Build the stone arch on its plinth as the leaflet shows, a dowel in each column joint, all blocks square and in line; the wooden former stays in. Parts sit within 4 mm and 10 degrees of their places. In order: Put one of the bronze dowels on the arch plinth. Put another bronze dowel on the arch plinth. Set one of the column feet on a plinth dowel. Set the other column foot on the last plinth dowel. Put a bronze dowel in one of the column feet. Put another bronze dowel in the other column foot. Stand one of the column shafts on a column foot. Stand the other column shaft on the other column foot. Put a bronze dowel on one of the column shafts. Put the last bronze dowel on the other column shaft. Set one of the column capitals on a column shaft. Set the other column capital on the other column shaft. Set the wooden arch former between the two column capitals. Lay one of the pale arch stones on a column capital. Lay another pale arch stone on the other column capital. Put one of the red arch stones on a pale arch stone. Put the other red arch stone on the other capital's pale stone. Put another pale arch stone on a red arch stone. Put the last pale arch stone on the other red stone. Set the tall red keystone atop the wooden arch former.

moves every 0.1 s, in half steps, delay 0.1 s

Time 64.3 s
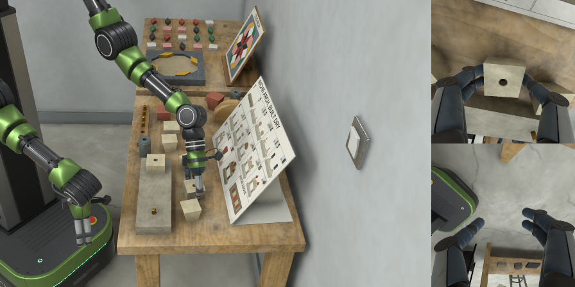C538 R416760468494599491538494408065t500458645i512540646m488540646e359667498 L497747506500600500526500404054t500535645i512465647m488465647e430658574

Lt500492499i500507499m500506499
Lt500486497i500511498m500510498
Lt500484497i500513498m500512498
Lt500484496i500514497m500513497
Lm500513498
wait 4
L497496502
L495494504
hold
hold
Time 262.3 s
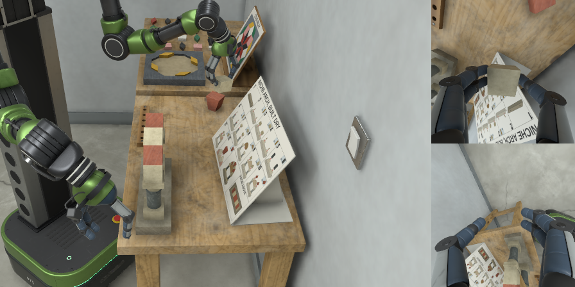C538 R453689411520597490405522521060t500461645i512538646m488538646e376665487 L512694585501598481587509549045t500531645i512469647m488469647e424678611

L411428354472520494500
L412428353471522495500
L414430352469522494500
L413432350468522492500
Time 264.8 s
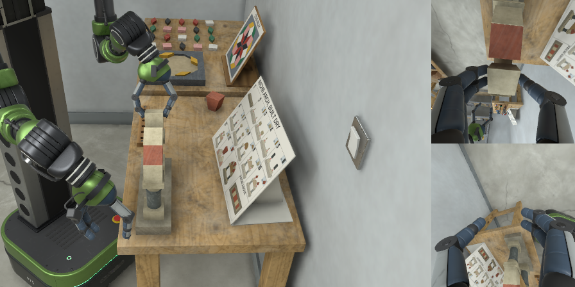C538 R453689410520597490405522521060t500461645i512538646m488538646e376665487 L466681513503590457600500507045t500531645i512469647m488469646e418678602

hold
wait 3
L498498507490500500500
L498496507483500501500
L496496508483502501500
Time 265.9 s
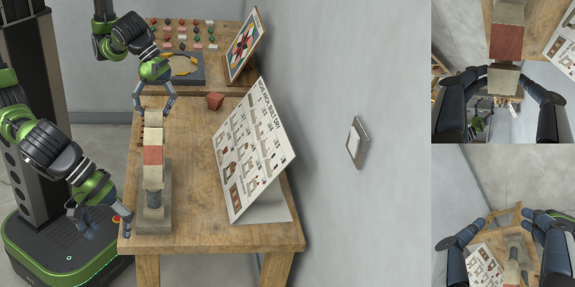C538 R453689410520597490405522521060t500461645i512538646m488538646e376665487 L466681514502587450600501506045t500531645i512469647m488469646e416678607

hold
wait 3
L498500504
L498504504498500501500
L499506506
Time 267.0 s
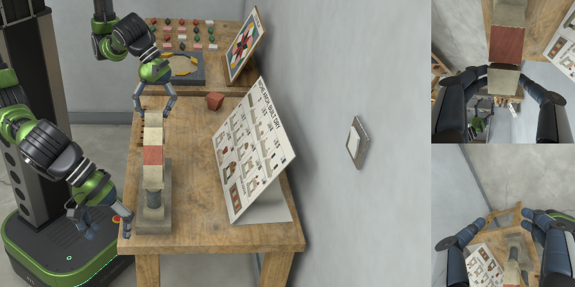C538 R453689410520597490405522521060t500461645i512538646m488538646e376665487 L466683514501586450600502506045t500531645i512469647m488469646e416678608

L499510506
L499510506
hold
L498502504
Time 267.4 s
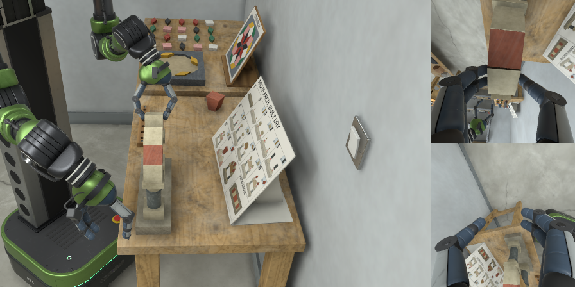C538 R453689410520597490405522521060t500461645i512538646m488538646e376665487 L466685514502586449600502506045t500531645i512469647m488469646e415679610

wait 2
Lt500493499i500506499m500506499
Lt500499500i500500501m500500501
Lt500501500i500498500m500498500
Lt500503500i500497500m500497500
L500500503t500504499i500496499m500496499
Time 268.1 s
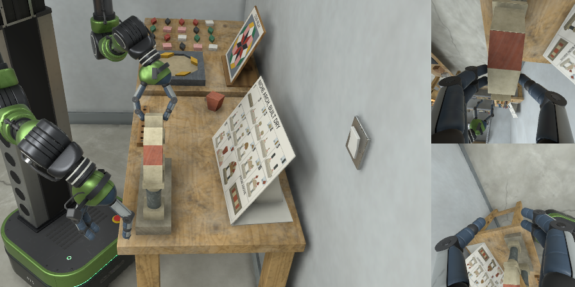C538 R453689410520597490405522521060t500461645i512538646m488538646e376665487 L466685514502586449600502506048t500533645i512468647m488468647e415679610

Lt500507500i500494500m500494500
hold
Li500496500
Lm500498500
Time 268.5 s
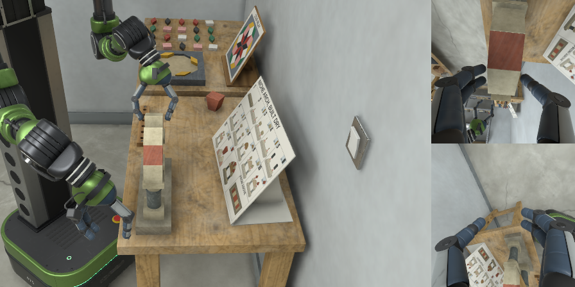C538 R453689410520597490405522521060t500461645i512538646m488538646e376665487 L466685514502586449600502506061t500540645i512461647m488462647e415679610

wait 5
L498498501
hold
hold
L499482508
L501464517500498500500t500501500i500499500m500498500
L508446542498496501500
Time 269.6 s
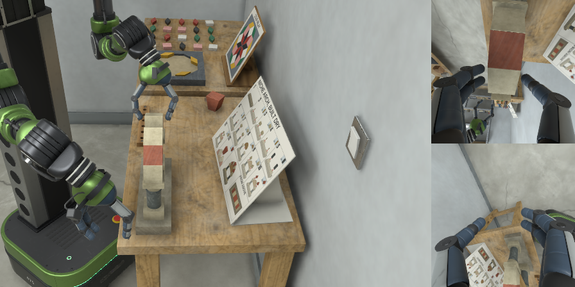C538 R453689410520597490405522521060t500461645i512538646m488538646e376665487 L466683515502586449600502506062t500540645i512461647m488461647e415679609

L517442570498494501500
L533464606502486503500t500501500i500499500
L549492637507480505500
L560522654511472507500
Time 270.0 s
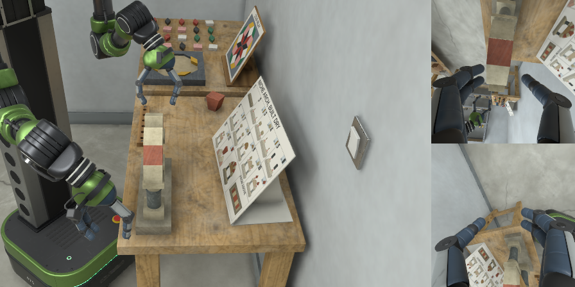C538 R453689410520597490405522521060t500461645i512538646m488538646e376665487 L469677525503586450599503511064t500541645i512460647m488460647e415679611

L566542662513468507500
L566554662516464508500
L568560660516462508500
L566566659515460506500
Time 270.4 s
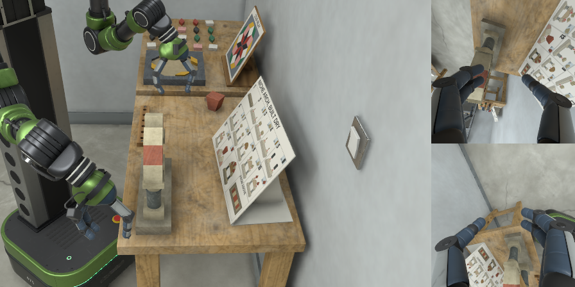C538 R453689411520597490405522521060t500461645i512538646m488538646e376665486 L480684552507590457595506529065t500541645i512460647m488459647e406678621

L565568657515458506500
L564570659514458504500
L564572659512456503500
L564574659510456500500
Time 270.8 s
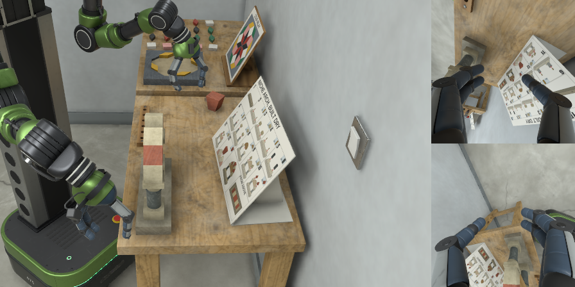C538 R453689410520597490405522521060t500461645i512538646m488538646e376665486 L489693573512593464588507547065t500541645i512460647m488459647e400678623

L564574659509456498500
L562576660508456497500
L561578658505456493500
L560582657503456490500
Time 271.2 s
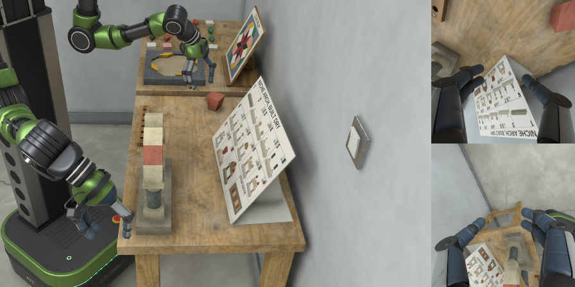C538 R453689410520597490405522521060t500461645i512538646m488538646e376665486 L501706600520594472573505568065t500541645i512460647m488459647e395677619

L557588654500458487500
L552598647496460482500
L545604635494464479500
L532598602494472482500
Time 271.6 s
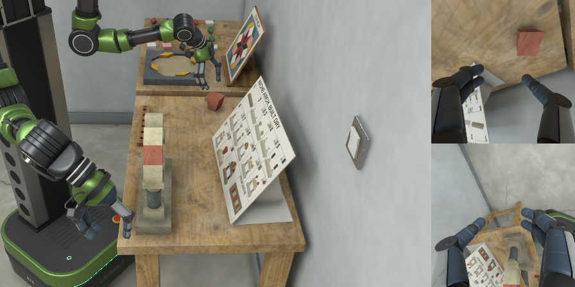C538 R453689410520597490405522521060t500461645i512538646m488538646e376665486 L509720622532591475558502582065t500541645i512460647m488459647e395677614

L519584566493480485500
L510558535
hold
hold
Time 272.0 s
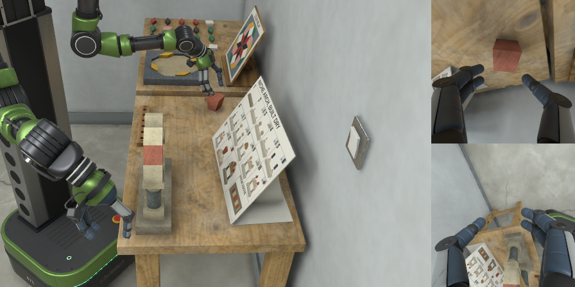C538 R453689411520597490405522521060t500461645i512538646m488538646e376665486 L512730631540588475551501586065t500541645i512460647m488459647e396677612

hold
hold
hold
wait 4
L500518500502500499500t500498500i500501500m500501500
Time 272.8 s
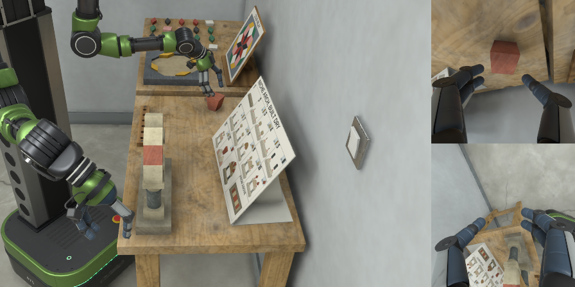C538 R453689411520597490405522521060t500461645i512538646m488538646e376665486 L512731631540588476551500586065t500541645i512460647m488459647e396677612

L500536500t500493500i500505500m500505500
L500550500t500498500i500501500m500501500
L500552500t500492499i500506499m500506499
L500550500t500501500i500501500m500501500
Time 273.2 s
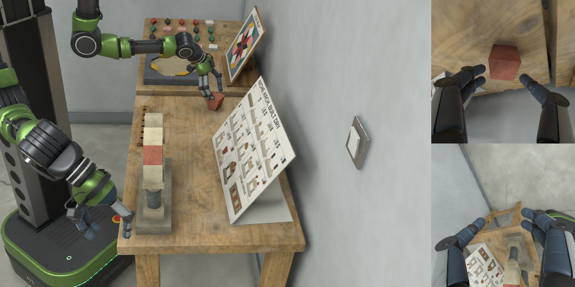C538 R453689410520597490405522521060t500461645i512538646m488538646e376665486 L512737631541588476551500586058t500537645i512463647m488462647e396677613

L498544501500502500500
L498530501
hold
hold
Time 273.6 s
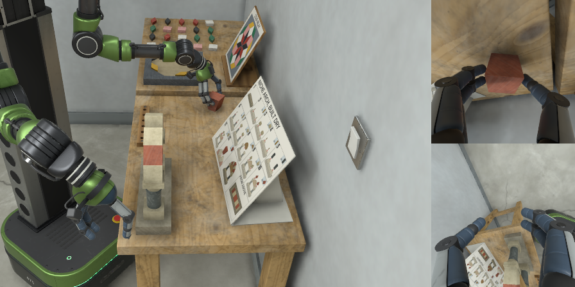C538 R453689410520597490405522521060t500461645i512538646m488538646e376665486 L512742631540588476551500586058t500538645i512463647m488463647e397678613

Lt500496500i500504500m500504500
Lt500495500i500505500m500505500
Lt500495500i500505500m500505500
Lt500495500i500505500m500505500
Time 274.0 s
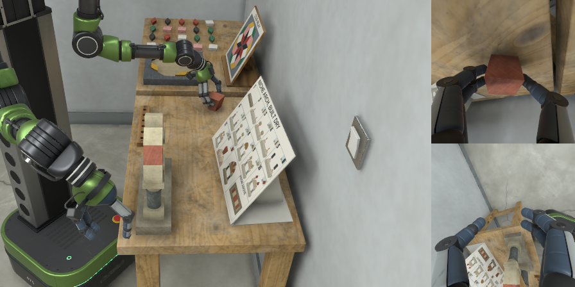C538 R453689411520597490405522521060t500461645i512538646m488538646e376665486 L512743631540588476551500586049t500534645i512468647m488467647e397678613

Lt500495500i500505500m500505500
Lt500501500i500501500m500505500
Lt500497499i500503499m500503499
Lt500491498i500507498m500507498
Lt500484496i500511497m500511497
Lt500483496i500511498
Li500512498m500512498
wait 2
L498480501m500512497
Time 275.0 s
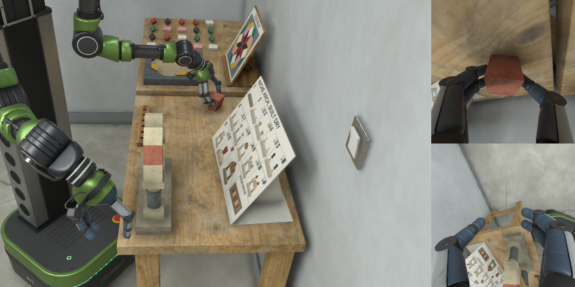C538 R453689411520597490405522521060t500461645i512538646m488538646e376665486 L512743631540588476551500586045t500531645i512469646m488470647e397678613

L499456498
L494422479504506505500
L486394453509514511500
L475378420510522515500
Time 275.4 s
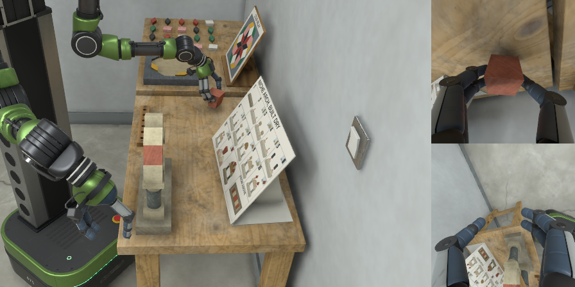C538 R453689411520597490405522521060t500461645i512538646m488538646e376665486 L512734628538589477553499585045t500531645i512469647m488470647e396677613

L467376394509528518500
L459380374506532518500
L456388364502536516500
L451394357500538513500
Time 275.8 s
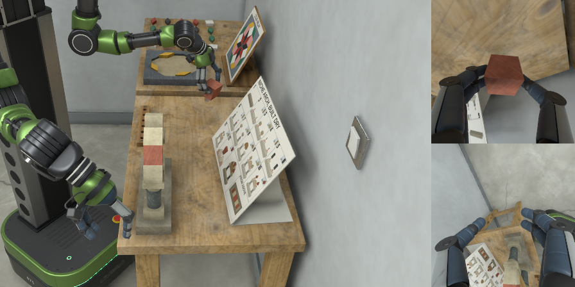C538 R453689410520597490405522521060t500461645i512538646m488538646e376665486 L508718614528593477564500577045t500531645i512469647m488470647e395677616

L450400356497540510500
L448404353496540508500
L447406351494540505500
L447406351492540503500
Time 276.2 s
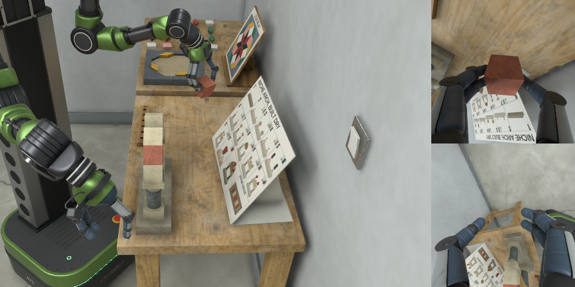C538 R453689411520597490405522521060t500461645i512538646m488538646e376665486 L500703592518594472578504563045t500531645i512469647m488470647e397678620

L445408350491540502500
L445408350490540500500
L445410350489540499500
L442410349488538497500
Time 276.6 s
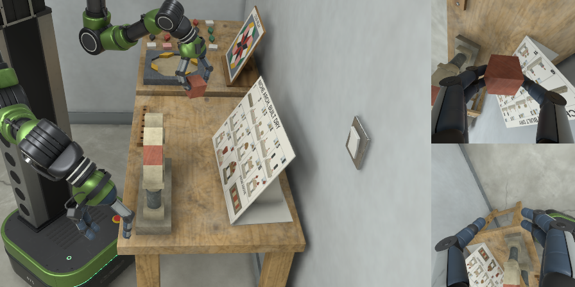C538 R453689410520597490405522521060t500461645i512538646m488538646e376665486 L491688566511593465590506543045t500531645i512469647m488470647e407679619

L442410349486536496500
L441412351485534494500
L440412349485534494500
L440414349485532494500
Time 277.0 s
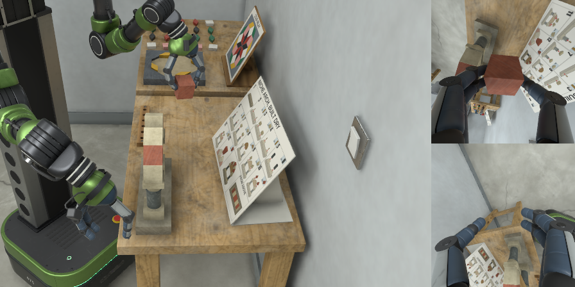C538 R453689410520597490405522521060t500461645i512538646m488538646e376665487 L484677545507591459596505528045t500531645i512469647m488470647e415679613

L440416346487530493500
L437424346487526493500
L436432344491522492500
L438456353498516494500
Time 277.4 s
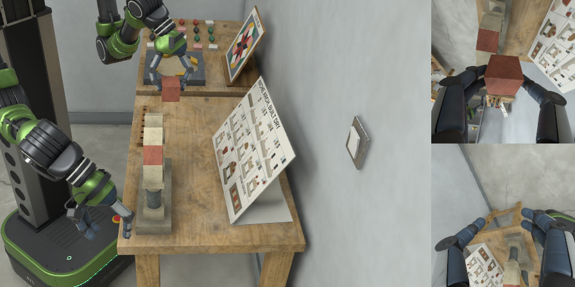C538 R453689410520597490405522521060t500461645i512538646m488538646e376665487 L474664519504587452599502512045t500531645i512469647m488470647e424676596

L443484369503510495500
L459514410505506496500
L476532450
L491530482
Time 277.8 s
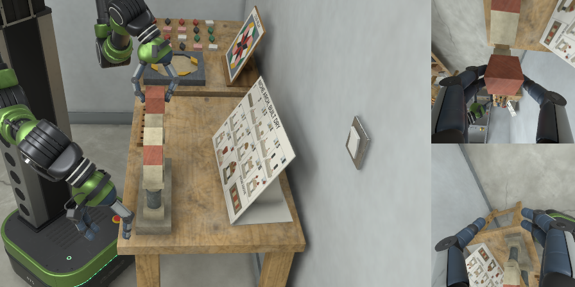C538 R453689410520597490405522521060t500461645i512538646m488538646e376665487 L467663502504588453600500507045t500531645i512469647m488470647e424673586

hold
hold
hold
hold
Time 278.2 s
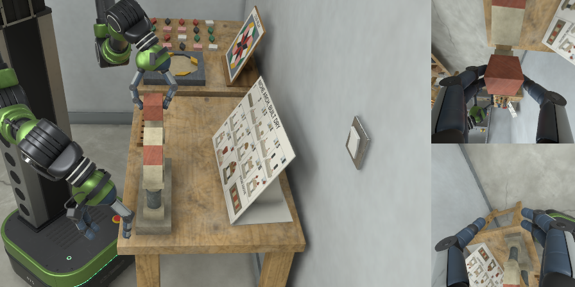C538 R453689410520597490405522521060t500461645i512538646m488538646e376665487 L467666501504588453600500507045t500531645i512469647m488470647e423673587

hold
hold
hold
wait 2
L498516504
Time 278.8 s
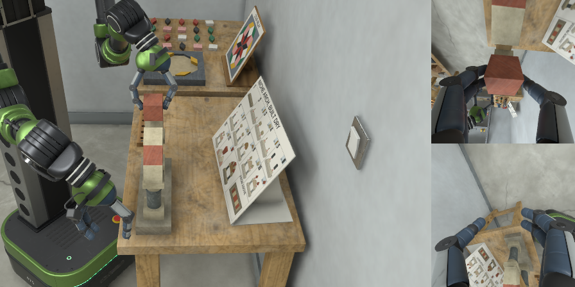C538 R453689410520597490405522521060t500461645i512538646m488538646e376665487 L467666501504588453600500507045t500531645i512469647m488470647e423674587

L497534505
L498550507
L498552507500498500500
L498538507
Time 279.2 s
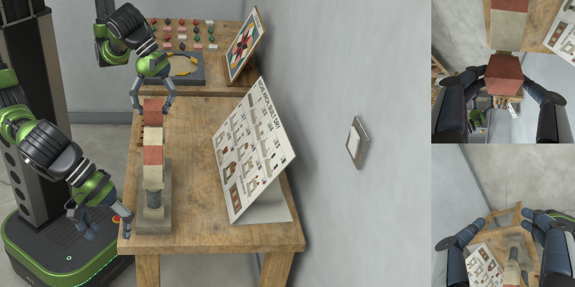C538 R453689410520597490405522521060t500461645i512538646m488538646e376665487 L467673501504588453600500507045t500531645i512469647m488470647e422675591

hold
L498506504500500500500
hold
hold
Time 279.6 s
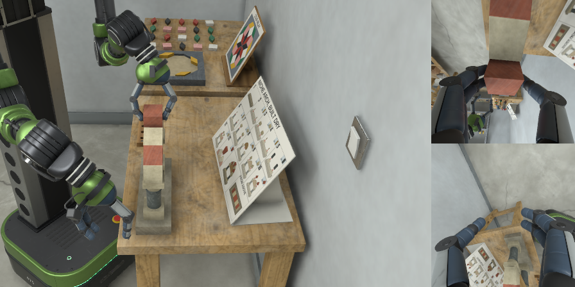C538 R453689410520597490405522521060t500461645i512538646m488538646e376665487 L466675501504589454600500508045t500531645i512469647m488470647e421675592

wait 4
L500500503
L500504503
L500508503
L500512503501502502500
L500512503
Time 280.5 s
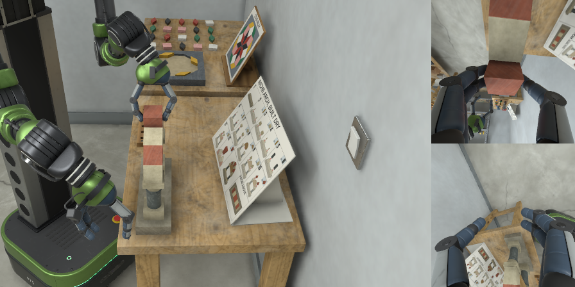C538 R453689410520597490405522521060t500461645i512538646m488538646e376665487 L467676501504589454600500508045t500531645i512469647m488470647e421676593

L500512503
L500512503
L500510503
L500510503
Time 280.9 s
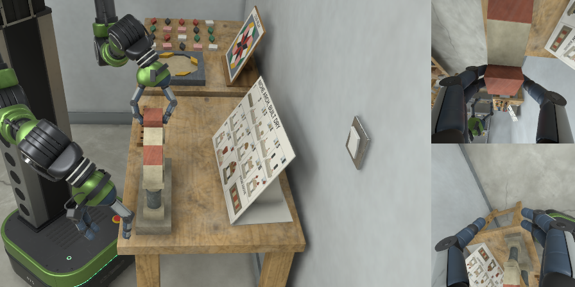C538 R453689410520597490405522521060t500461645i512538646m488538646e376665487 L467679501503589454600500507045t500531645i512469647m488470647e421676593

L500510503
L500510503
hold
hold
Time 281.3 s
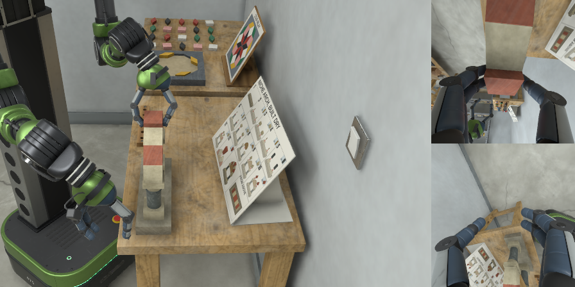C538 R453689410520597490405522521060t500461645i512538646m488538646e376665487 L467681501503589454600501507045t500531645i512469647m488470647e420676594

hold
Lt500489498i500510498m500509498
Lt500496499i500503499m500503499
Lt500501500i500499500m500499500
Lt500502500i500498500m500498500
Lt500503500i500497500m500497500
Lt500504500i500496500m500496500
Lt500507500i500493500m500493500
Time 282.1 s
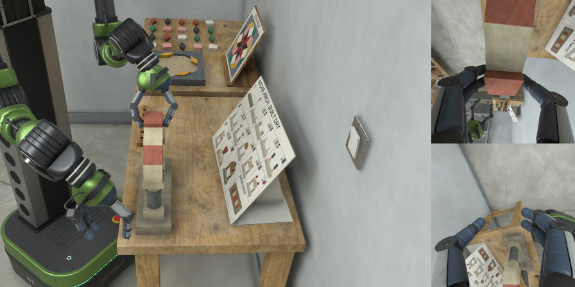C538 R453689410520597490405522521060t500461645i512538646m488538646e376665487 L467681501503589454600500507050t500534645i512467647m488467647e420676594

Lt500505500i500495500m500495500
hold
hold
Lm500499500
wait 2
L499482506
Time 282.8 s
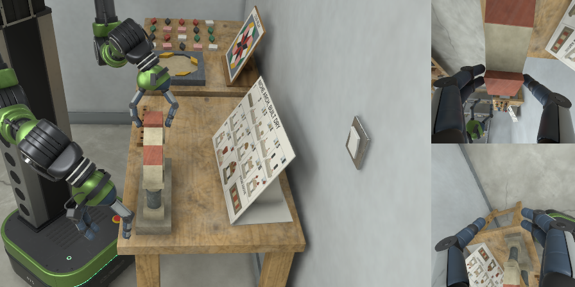C538 R453689410520597490405522521060t500461645i512538646m488538646e376665487 L467681501503589454600500507061t500539645i512462647m488461647e420676594

L497464512t500504501i500496500m500496500
L493450536499494498500t500513501i500487500m500488500
L482452565502490499500t500514500i500486500m500486500
L461482599507484505500
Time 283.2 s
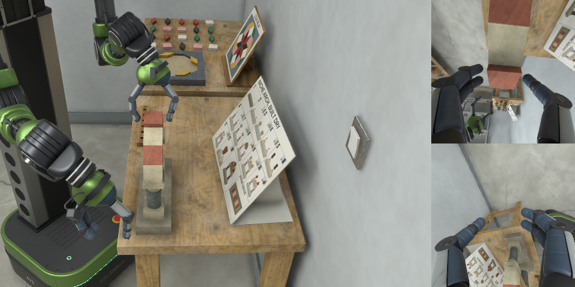C538 R453689410520597490405522521060t500461645i512538646m488538646e376665487 L466675505504589454600500509080t500549646i512452647m488452647e420676595

L440516624513484513500
L420552634520488520500t500502500
L407572634524496524500
L402584628527506527500
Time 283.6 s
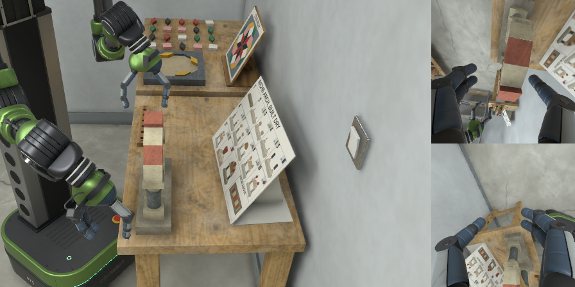C538 R452689410520597490405522521060t500461645i512538646m488538646e376665487 L456680523500592461599507516090t500554645i512447647m488447647e415678608

L398592623528512529500
L398594619529516531500
L401592614529516531500
L414576598524514527500
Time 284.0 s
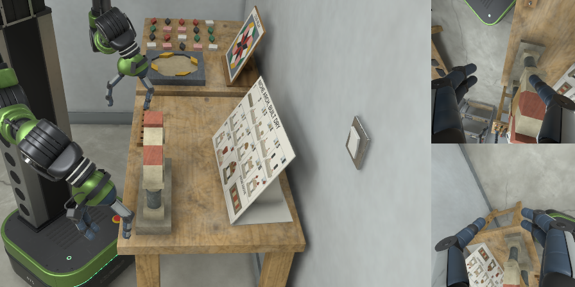C538 R453689410520597490405522521060t500461645i512538646m488538646e376665486 L442692540486595474598518512090t500554645i512447647m488447647e410679622

L434558575517512522500
L459536548511508514500
hold
L490508510
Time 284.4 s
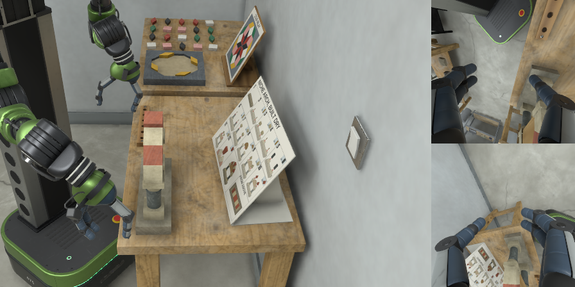C538 R453689411520597490405522521060t500461645i512538646m488538646e376665486 L431702551474595484596528508090t500554645i512447647m488447647e406677635

hold
L497500502
hold
hold
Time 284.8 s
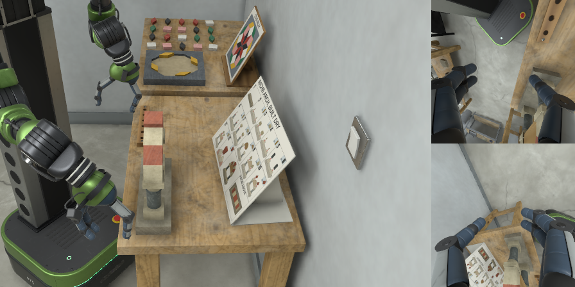C538 R453689410520597490405522521060t500461645i512538646m488538646e376665486 L431702552473595485596528508090t500554645i512447647m488447647e406677636

hold
hold
hold
hold
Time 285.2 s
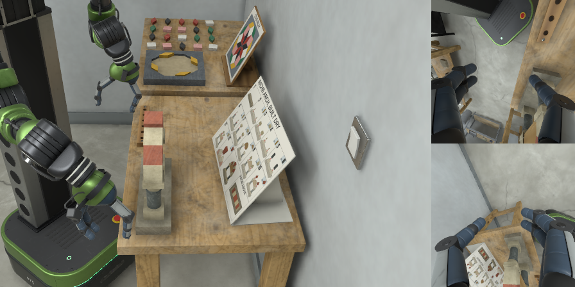C538 R453689410520597490405522521060t500461645i512538646m488538646e376665486 L431702552473595485596528508090t500554645i512447647m488447647e406677636

hold
hold
hold
hold
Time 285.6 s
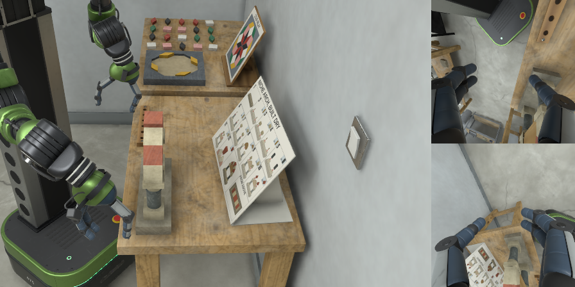C538 R453689410520597490405522521060t500461645i512538646m488538646e376665486 L431702552473595485596528508090t500554645i512447647m488447647e406677636

done
